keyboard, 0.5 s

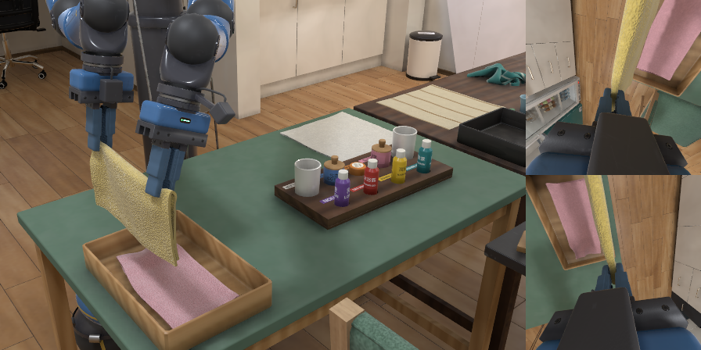R -284 425 954, -11 97 -19, -77 -21 -60, 12. L -156 428 793, -24 91 -35, 72 41 56, 11. Base. Camera 1458, 0 46 89, 100 1 0

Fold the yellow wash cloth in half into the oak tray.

R> f30 x2 L> f30 x2
